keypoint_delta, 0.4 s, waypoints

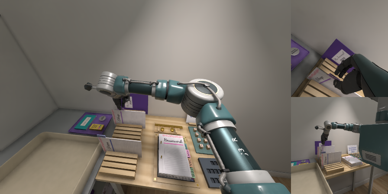R -143 354 440, 0 100 1, 11 -1 99, 10, tips 15 34 124, 23 59 126, 6 59 126, -10 40 66, -21 39 59. Base. Camera 580, 0 55 84, 100 0 0

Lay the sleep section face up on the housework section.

R497518500499500496500500505t500500500m500500500r500500500l500500500 B500500500
